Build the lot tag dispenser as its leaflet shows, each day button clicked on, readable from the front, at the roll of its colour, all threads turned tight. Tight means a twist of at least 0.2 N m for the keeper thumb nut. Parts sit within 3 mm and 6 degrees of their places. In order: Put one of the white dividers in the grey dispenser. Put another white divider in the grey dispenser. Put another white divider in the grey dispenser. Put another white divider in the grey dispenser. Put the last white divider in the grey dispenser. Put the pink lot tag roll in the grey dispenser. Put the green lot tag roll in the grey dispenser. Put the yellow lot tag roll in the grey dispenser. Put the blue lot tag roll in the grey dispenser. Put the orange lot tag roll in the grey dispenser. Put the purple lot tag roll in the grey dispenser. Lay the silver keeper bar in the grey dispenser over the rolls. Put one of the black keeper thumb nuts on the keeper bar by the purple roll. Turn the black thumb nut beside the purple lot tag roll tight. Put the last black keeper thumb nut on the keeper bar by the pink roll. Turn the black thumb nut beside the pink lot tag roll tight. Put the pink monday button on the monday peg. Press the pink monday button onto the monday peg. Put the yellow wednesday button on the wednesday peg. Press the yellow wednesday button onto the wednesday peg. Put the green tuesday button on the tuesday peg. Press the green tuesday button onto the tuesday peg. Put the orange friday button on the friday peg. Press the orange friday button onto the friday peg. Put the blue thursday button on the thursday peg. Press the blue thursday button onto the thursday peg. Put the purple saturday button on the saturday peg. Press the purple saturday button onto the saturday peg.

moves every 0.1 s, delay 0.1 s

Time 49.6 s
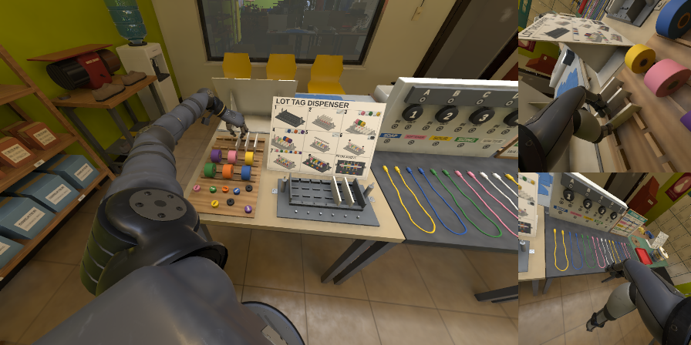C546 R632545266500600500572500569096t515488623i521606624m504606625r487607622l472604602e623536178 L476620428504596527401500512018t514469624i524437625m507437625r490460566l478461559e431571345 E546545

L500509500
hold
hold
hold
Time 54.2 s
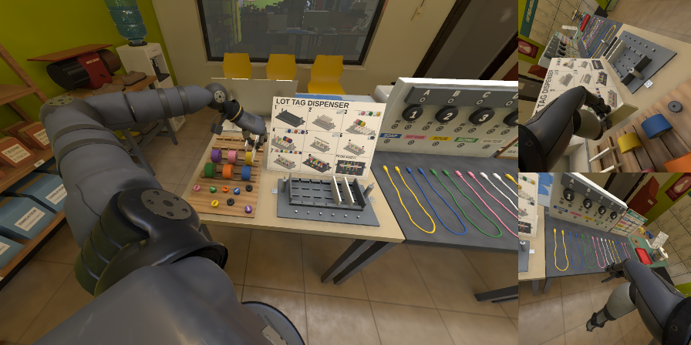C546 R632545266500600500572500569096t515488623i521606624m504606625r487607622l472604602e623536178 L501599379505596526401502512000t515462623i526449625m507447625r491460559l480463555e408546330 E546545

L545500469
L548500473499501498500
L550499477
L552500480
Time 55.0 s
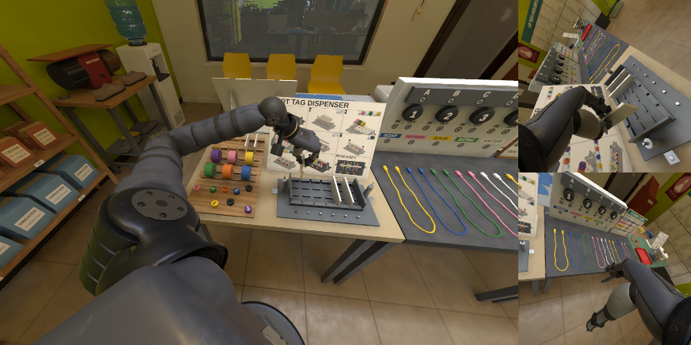C546 R632545266500600500572500569096t515488623i521606624m504606625r487607622l472604602e623536178 L542599357509597525401506512000t515462623i526449625m507447625r491460559l480463555e439577347 E546545

L542520485500500499500
L532533489
L517538494
L506536498
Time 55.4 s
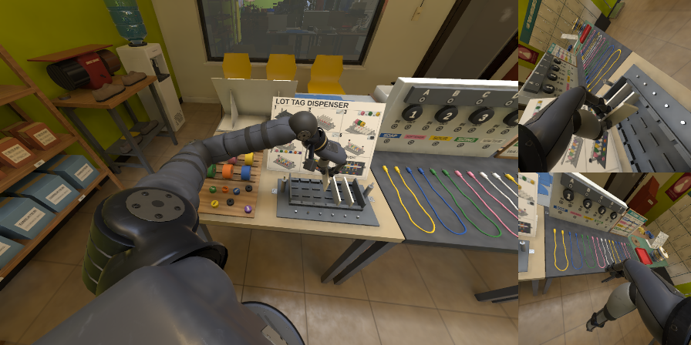C546 R632545266500600500572500569096t515488623i521606624m504606625r487607622l472604602e623536178 L560607351509597524401506512000t515462623i526449625m507447625r491460559l480463555e457585348 E546545

L500528500500500499500
L499519499
L500510500
L500503500
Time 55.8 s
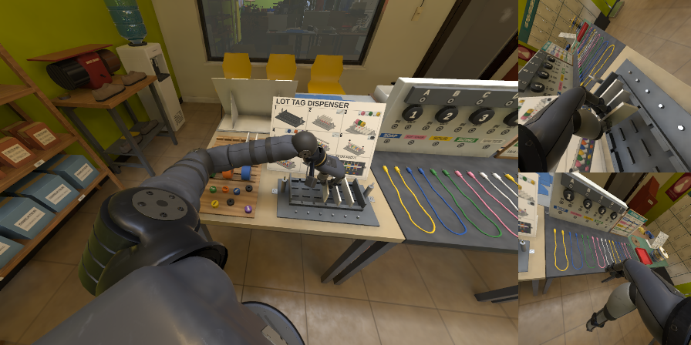C546 R632545266500600500572500569096t515488623i521606624m504606625r487607622l472604602e623536178 L562619350510597524401507512000t515462623i526449625m507447625r491460559l480463555e456591346 E546545

hold
hold
hold
L500501500501499500500
L500501499501497499500
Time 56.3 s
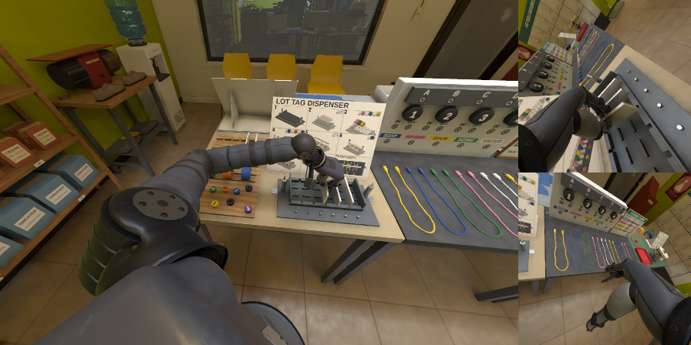C546 R632545266500600500572500569096t515488623i521606624m504606625r487607622l472604602e623536178 L562620350510597524401507512000t515462623i526449625m507447625r491460559l480463555e456591346 E546545

L501501498502495497500
L501501499503494497500
L500502500502495498500
L500503499501497498500
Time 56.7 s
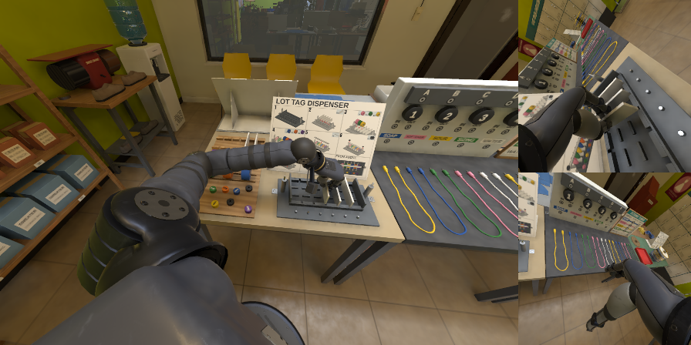C546 R632545266500600500572500569096t515488623i521606624m504606625r487607622l472604602e623536178 L562620350511595528401510506000t515462623i526449625m507447625r491460559l480463555e456592345 E546545

L500504500501498499500
L500505500
L500506500
L500506500
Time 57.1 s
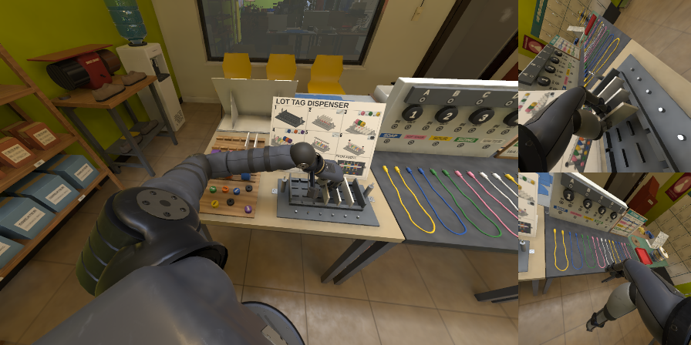C546 R632545266500600500572500569096t515488623i521606624m504606625r487607622l472604602e623536178 L562622350511595529401511503000t515462623i526449625m507447625r491460559l480463555e455594344 E546545

L500507499
L499507499
L499506498
hold
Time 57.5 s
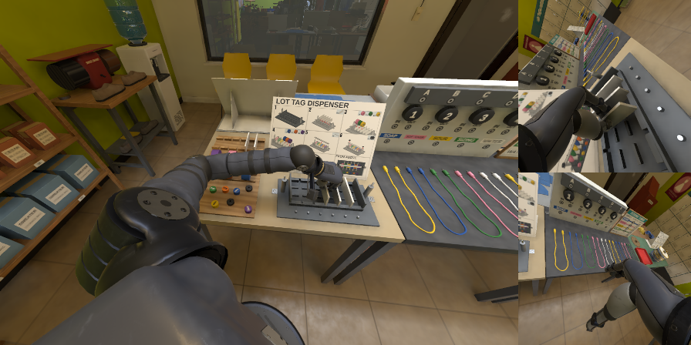C546 R632545266500600500572500569096t515488623i521606624m504606625r487607622l472604602e623536178 L563624350512595529401512503000t514462623i526449625m507446626r491460559l480463555e455595344 E546545

R500500500
hold
hold
L499499498
L499494498
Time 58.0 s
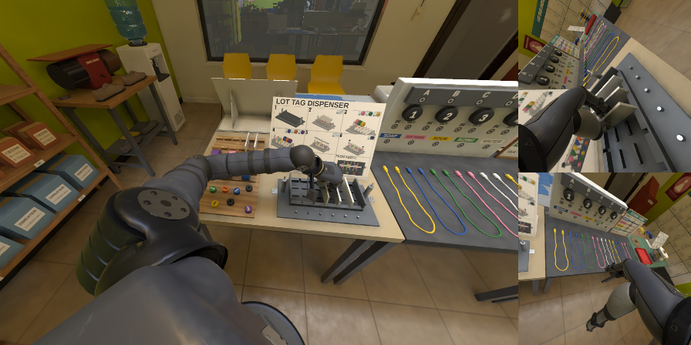C546 R632545266500600500572500569096t515488623i521606624m504606625r487607622l472604602e623536178 L563624350512595529401512503000t514462623i526449625m507446626r491460559l480463555e455595344 E546545

L500490498
L500489499
L499492500
hold
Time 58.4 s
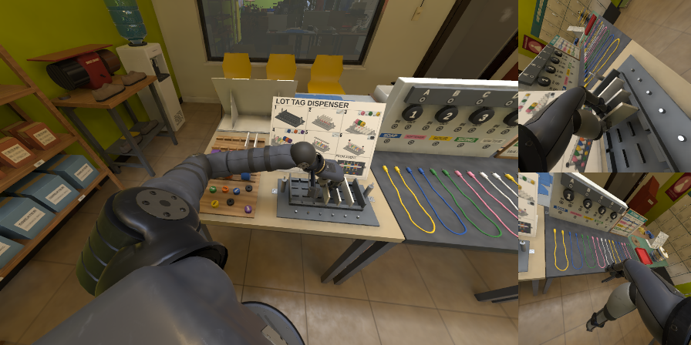C546 R632545266500600500572500569096t515488623i521606624m504606625r487607622l472604602e623536178 L563621350511595529401511503000t514462623i526449625m507446626r491460559l480463555e455593344 E546545

hold
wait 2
L501500500
L501502500502499499500
L501503500504498499500
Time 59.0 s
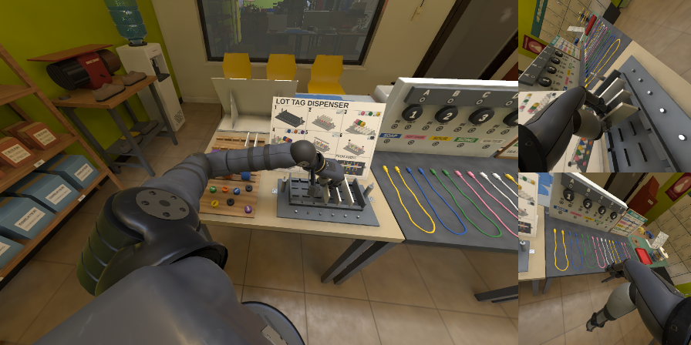C546 R632545266500600500572500569096t515488623i521606624m504606625r487607622l472604602e623536178 L562620350511595529401511503000t514462623i526449625m507446626r491460559l480463555e455593345 E546545

L500504500503498499500
L500505500502499499500
L500506500
L500505500
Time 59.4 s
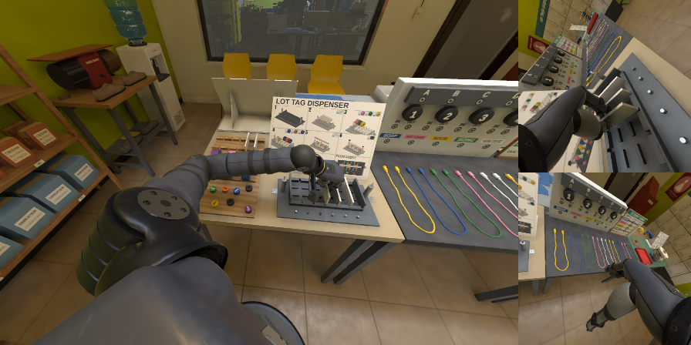C546 R632545266500600500572500569096t515488623i521606624m504606625r487607622l472604602e623536178 L563622350512593533401513501000t514462623i526449625m507446626r491460559l480463555e455595344 E546545

L500505500
L500506501
L500507501
L500505500
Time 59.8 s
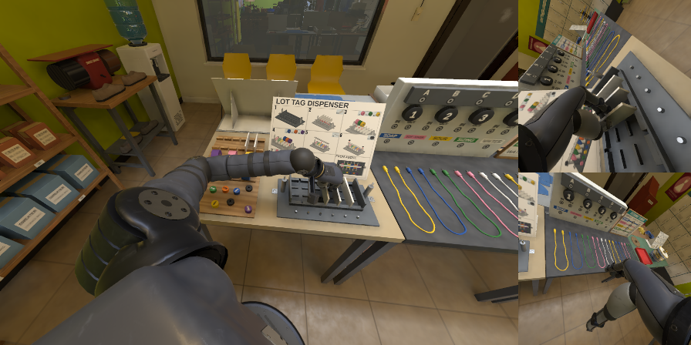C546 R632545266500600500572500569096t515488623i521606624m504606625r487607622l472604602e623536178 L563624350512593534401513501000t514462623i526449625m507446626r491460559l480463555e455596343 E546545

L500503500
hold
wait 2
Lt503481492i496509496m499509495
Lt501500500i500501500m500501500
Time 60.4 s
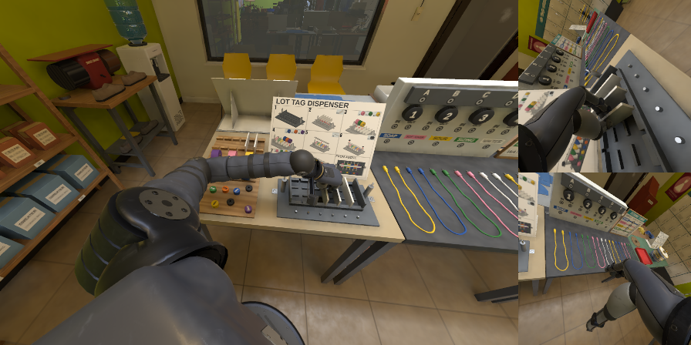C546 R632545266500600500572500569096t515488623i521606624m504606625r487607622l472604602e623536178 L563625350512593534401513501000t514462623i526449625m507446626r491460559l480463555e455596343 E546545

Lt500502500i500498500m500499500
Lt500502500i500497500m500497500
Lt500502500i500496500m500496500
Lt500507500i500490500m500491499r500500502l500500501
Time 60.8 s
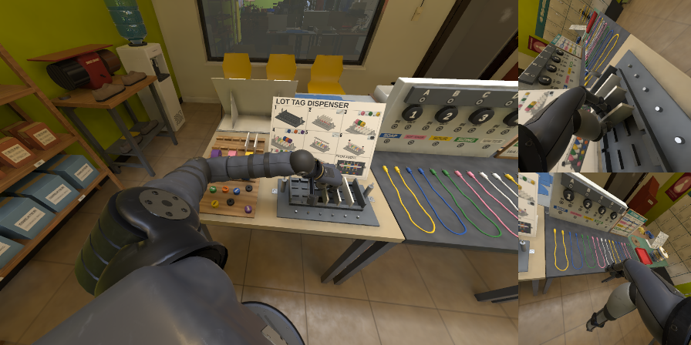C546 R632545266500600500572500569096t515488623i521606624m504606625r487607622l472604602e623536178 L563625350512593534401513501005t514465624i526446625m507444626r491460559l480463555e455596343 E546545

Lt501507500
Lt501503501i499494500m499495500r499499504
Li498498500m499499500r499500504l500499501
Li498499500r500500504
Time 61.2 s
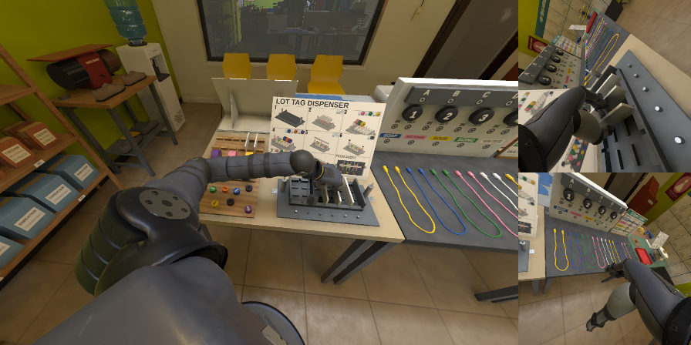C546 R632545266500600500572500569096t515488623i521606624m504606625r487607622l472604602e623536178 L563625350512593534401513501019t515471624i526437625m507436625r490460562l479463556e455596343 E546545

L500492500r500500502l500499501
L500479500r500500502l500500501
L495465502i499500500l500500501
L487457506499500501500
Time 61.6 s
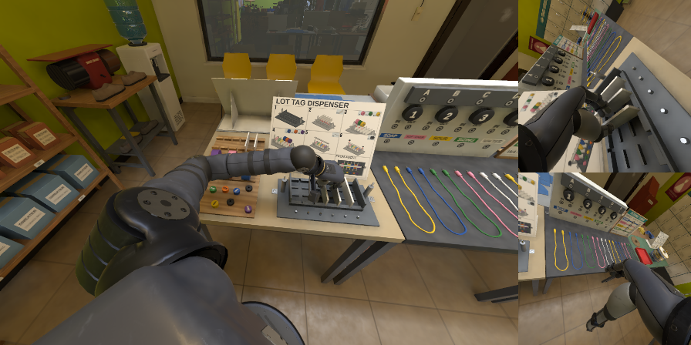C546 R632545266500600500572500569096t515488623i521606624m504606625r487607622l472604602e623536178 L563620350512593534401513501019t515470625i524437625m506436625r490460565l479462558e455595344 E546545

L476460512499501501500l500499501
L463473518499501501500
L454486521498501502500
L451495523498501502500l500500501
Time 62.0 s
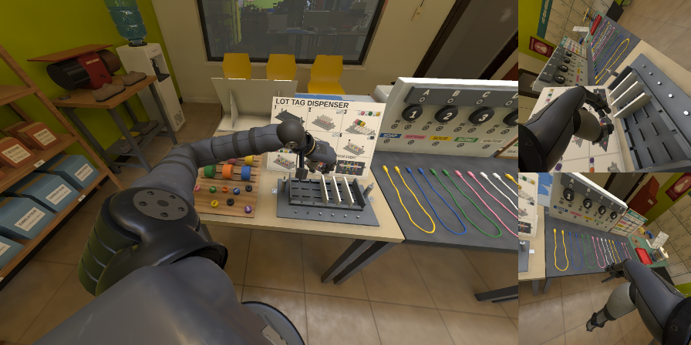C546 R632545266500600500572500569096t515488623i521606624m504606625r487607622l472604602e623536178 L550605356511594532401511502018t515470625i523437625m506436625r490460566l479461559e447585347 E546545

L451499524498502502500
L451500524498502502500
L451500525498501502500
L451500525498501502500
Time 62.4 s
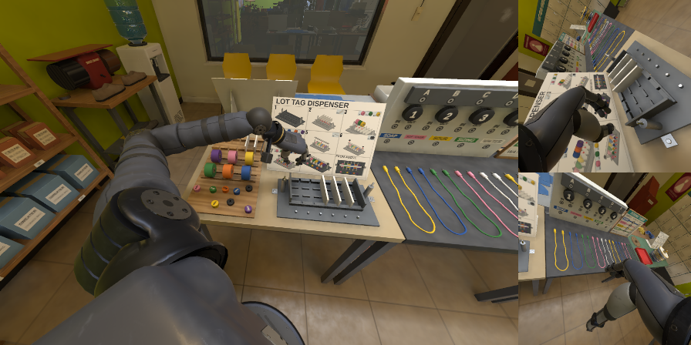C546 R632545266500600500572500569096t515488623i521606624m504606625r487607622l472604602e623536178 L529605366510595530400509504018t515470625i523437625m506436625r490460566l478461560e426572342 E546545

L452500527498501502500
L454499530498502502500
L457500533498502502500
L459500536498502502500
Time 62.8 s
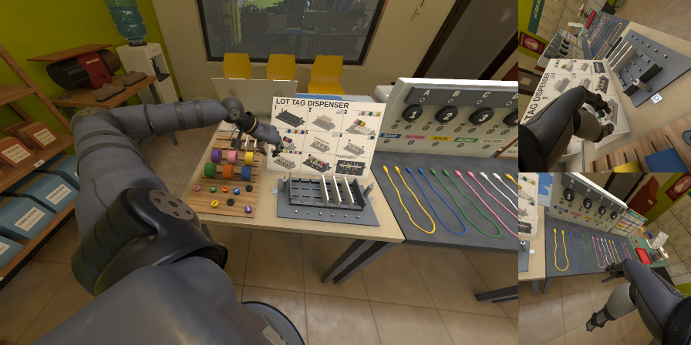C546 R632545266500600500572500569096t515488623i521606624m504606625r487607622l472604602e623536178 L509605378508596527400506506018t515470625i523437625m506436625r490460566l478461560e412554335 E546545

L463501540498501502500
L468500544498501502500
L475500548498502502500
L482500552498502502500
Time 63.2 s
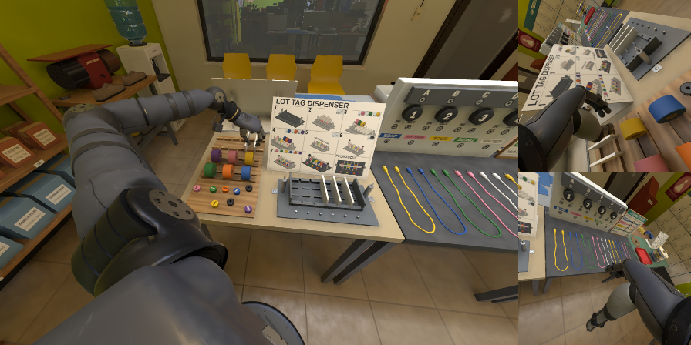C546 R632545266500600500572500569096t515488623i521606624m504606625r487607622l472604602e623536178 L494605396506597524400504508018t515470625i523437625m506436625r490460566l478461560e411551334 E546545

L487501553499501503500e537542524
L490502554499501503500e548532527
L493511548499501503500
L496525537499501502500
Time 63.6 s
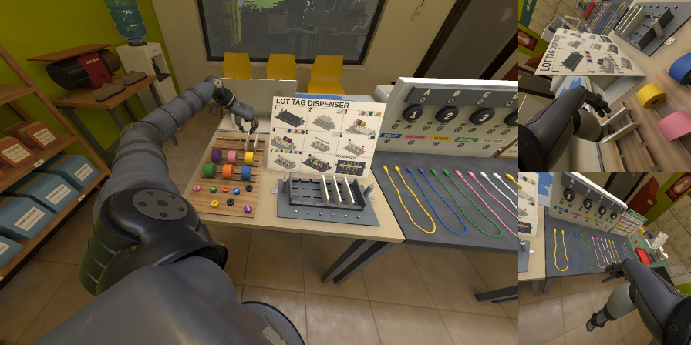C546 R632545266500600500572500569096t515488623i521606624m504606625r487607622l472604602e623535178 L488605418504598521401502510018t515470625i523437625m506436625r490460566l478461560e425567343 E546545

L498535523500501502500
L499537510
L500532503
L500523500
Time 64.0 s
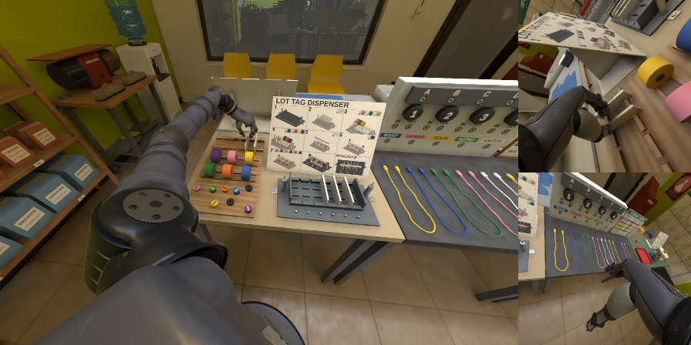C546 R632545266500600500572500569096t515488623i521606624m504606625r487607622l472604602e623535178 L487619427503598520401501512018t515470625i523437625m506436625r490460566l478461560e440573348 E546545

L500514500
L500506500
hold
hold
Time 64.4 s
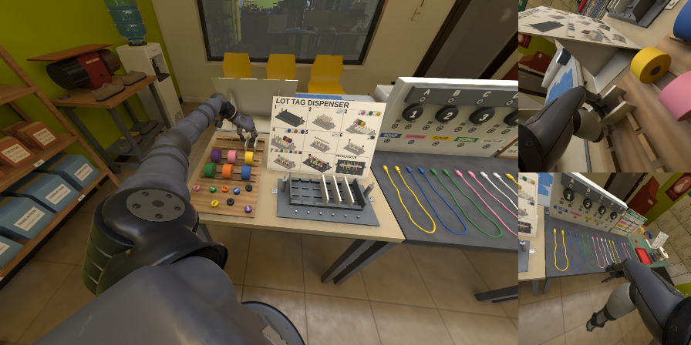C546 R632545266500600500572500569096t515488623i521606624m504606625r487607622l472604602e623535178 L487625427503598521401500512018t515470625i523437625m506436625r490460566l478461560e441576348 E546545

hold
hold
Lt500494500i500504500m500505500
hold
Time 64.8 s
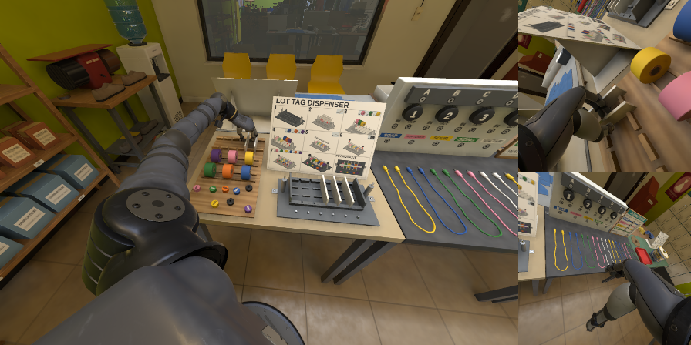C546 R632545266500600500572500569096t515488623i521606624m504606625r487607622l472604602e623535178 L487624427503598521401500512018t515470625i523437625m506436625r490460566l478461560e441575348 E546545

Lt500494500i500505500m500505500
Lt500494500i500505500m500505500
Lt500495500i500505500m500505500
Lt500494500i500505500m500505500
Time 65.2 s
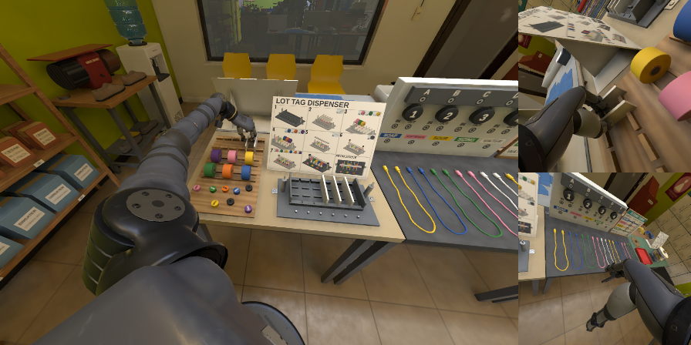C546 R632545266500600500572500569096t515488623i521606624m504606625r487607622l472604602e623535178 L487624427503598521401500512005t515462625i524443625m506443625r490460566l478461560e441575348 E546545

Lt500496499i500501500m500501500
Lt502482493i499507497m500506496r500500499l501499499
Lt504468484i497513493m499513492r500500497l501499497
Lt505461478i496519491m498519489
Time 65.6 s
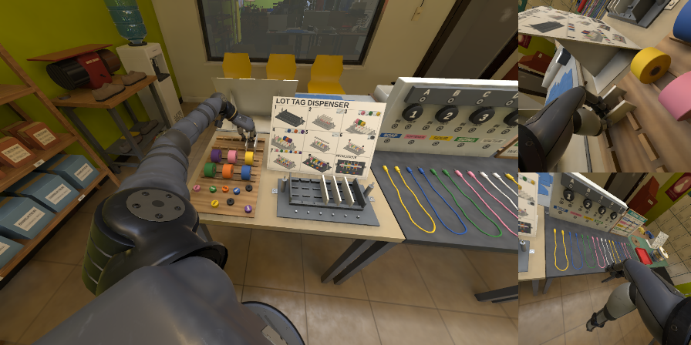C546 R632545266500600500572500569096t515488623i521606624m504606625r487607622l472604602e623535178 L487624427503598521401500512001t515460625i524444626m507444625r490460565l479461559e441575348 E546545

Lt505463479r500500497l501500497
Lm498519489r500500497l501500498
Ll500500498
Lr500500497l500500498
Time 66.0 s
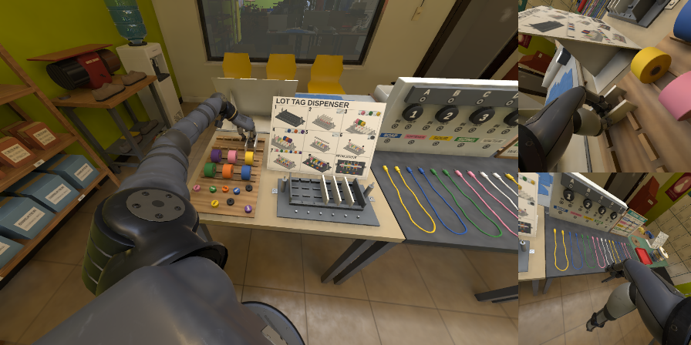C546 R632545266500600500572500569096t515488623i521606624m504606625r487607622l472604602e623535178 L487624427503598521401500511000t517459625i529446625m507444625r490460561l479461556e441575348 E546545

hold
Ll502502501
Lr500499499
hold
Li491518491
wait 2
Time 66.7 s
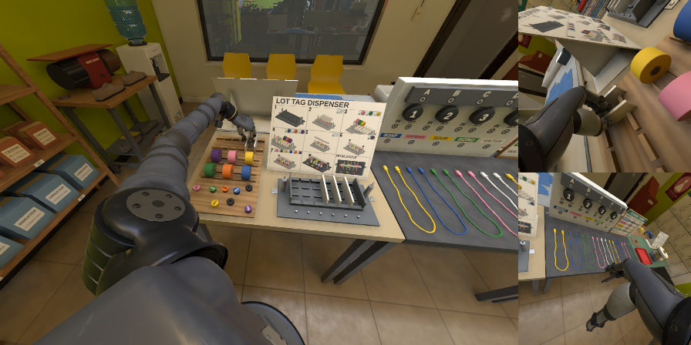C546 R632545266500600500572500569096t515488623i521606624m504606625r487607622l472604602e623535178 L487624427503598521401500511000t516459624i526445625m506444625r491460559l480462555e441575348 E546545

hold
hold
hold
hold
L501486500
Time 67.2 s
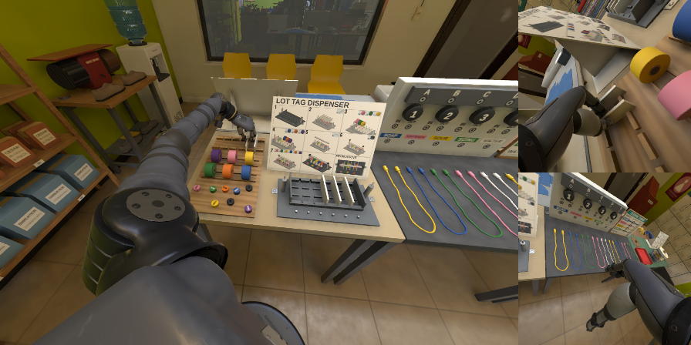C546 R632545266500600500572500569096t515488623i521606624m504606625r487607622l472604602e623535178 L487624427503598521401500512000t515459624i517444625m505444625r491460559l480462555e441575348 E546545

L501471499
L501457497
L501451493
L503454481l500501500
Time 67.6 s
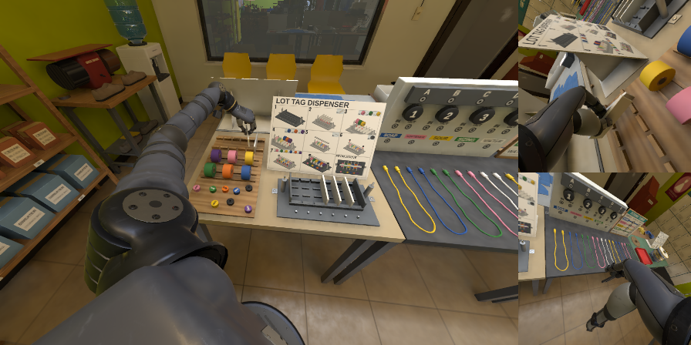C546 R632545266500600500572500569096t515488623i521606624m504606625r487607622l472604602e623535178 L487611426503598521401500512000t517459624i517444625m505446624r491460559l480462555e439572348 E546545

L505464467e464485487
L507479456499500499500m500516491e456483480
L509491449t503464479
L511498446499500498500m500515491
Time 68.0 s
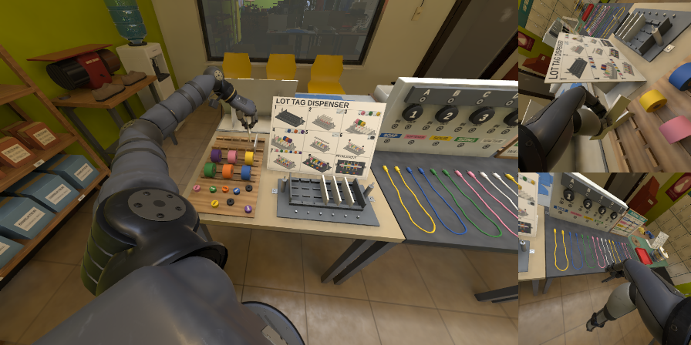C546 R632545266500600500572500569096t515488623i521606624m504606625r487607622l472604602e623536178 L490598411503598521401501511000t517459624i516444625m505447624r490459559l480463555e426566344 E546545

L513501446t502465480
L516501447499501498500
L520501449
L525501452499500498500
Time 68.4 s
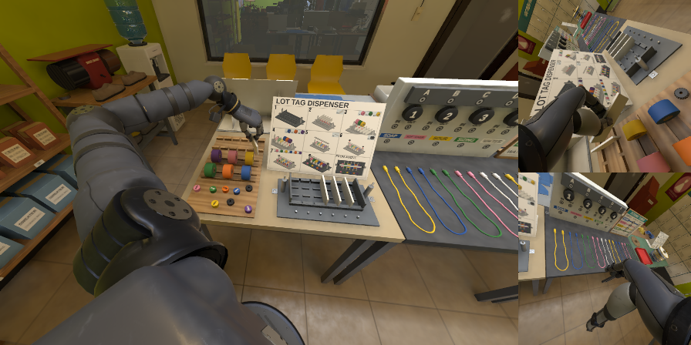C546 R632545266500600500572500569096t515488623i521606624m504606625r487607622l472604602e623536178 L496598389505598521401502512000t518458624i516443625m505448624r490459559l480463555e411552334 E546545

L530501456
L536500461499500498500
L541500465
L545500470499501498500
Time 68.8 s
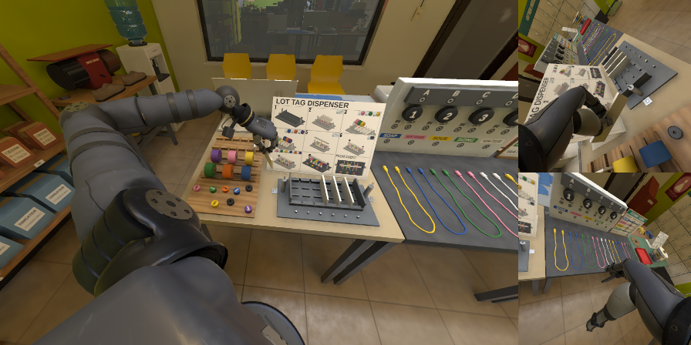C546 R632545266500600500572500569096t515488623i521606624m504606625r487607622l472604602e623536178 L510599370506598520401504512000t518458624i516443625m505448624r490459559l480463555e410550333 E546545

L547500474
L549500478499500499500e543542523
L550500480500500498500
L550502481
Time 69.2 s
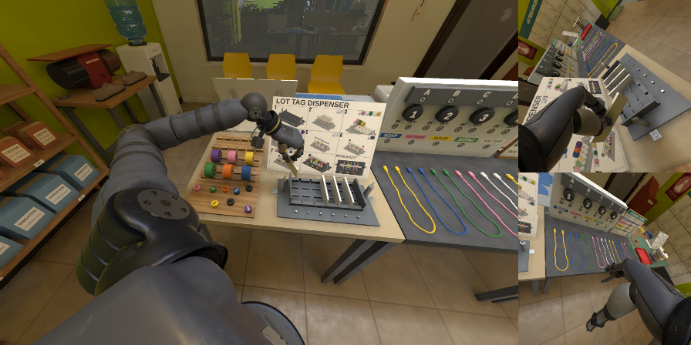C546 R632545266500600500572500569096t515488623i521606624m504606625r487607622l472604602e623535178 L530598360508598519401506512000t518458624i516443625m505448624r490459559l480463555e424568342 E546545

L548508481500500499500
L541521484
L530533488500500499500
L516537493
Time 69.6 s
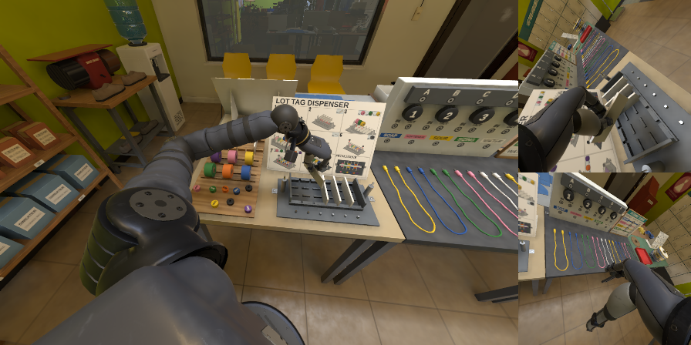C546 R632545266500600500572500569096t515488623i521606624m504606625r487607622l472604602e623535178 L549605352509598519401507512000t518458624i516443625m505448624r490459559l480463555e444580348 E546545

L505534498
L500527500
L500518500
L500509500
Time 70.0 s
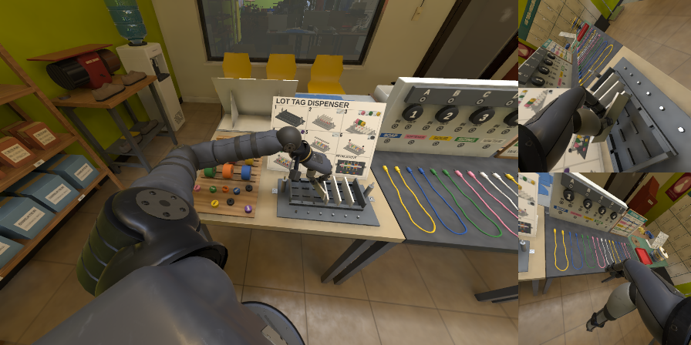C546 R632545266500600500572500569096t515488623i521606624m504606625r487607622l472604602e623535178 L552618351510598519401508512000t518458624i516443625m505448624r490459559l480463555e446587346 E546545

hold
hold
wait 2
L500500500500501500500
L500500500499504501500
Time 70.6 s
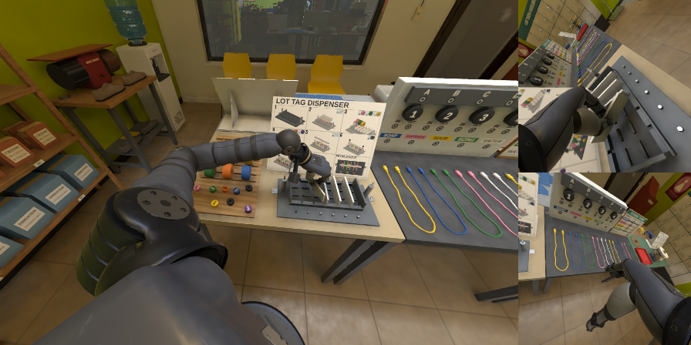C546 R632545266500600500572500569096t515488623i521606624m504606625r487607622l472604602e623535178 L552619351510598519401508512000t518458624i516443625m505448624r490459559l480463555e445587345 E546545

L500500500499506502500
L500500500499506502500
L500501500499506502500
L500501501500506502500
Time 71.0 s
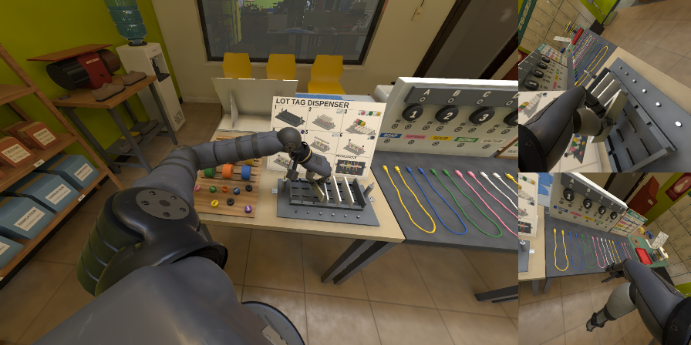C546 R632545266500600500572500569096t515488623i521606624m504606625r487607622l472604602e623535178 L552619351509598517402506519000t518458624i516443625m505448624r490459559l480463555e446587346 E546545

L500500500500506502500
L500500500499506502500
L500500500499506502500
L500500501500506502500
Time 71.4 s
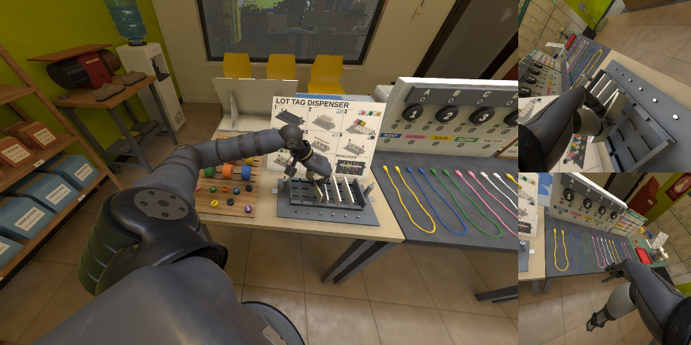C546 R632545266500600500572500569096t515488623i521606624m504606625r487607622l472604602e623535178 L552620351508598516404503528000t518458624i516443625m505448624r490459559l480463555e448587346 E546545

L500500501500506502500
L500501500500506502500
L500501500500506502500
L500500500500506502500
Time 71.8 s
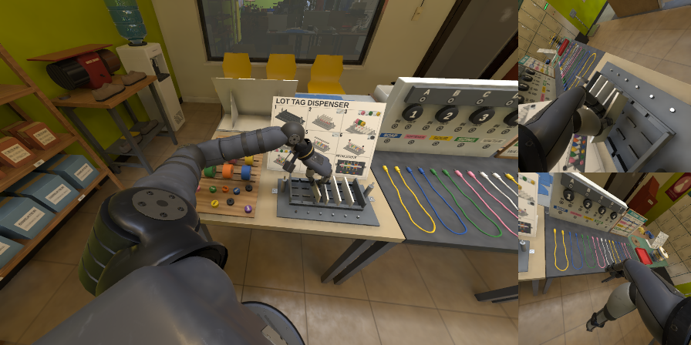C546 R632545266500600500572500569096t515488623i521606624m504606625r487607622l472604602e623535178 L552620352506599515407500536000t518458624i516443625m505448624r490459559l480463555e450587347 E546545

L500500501500506502500
L500501500500506502500
L500501500500506502500
L500500500500505502500
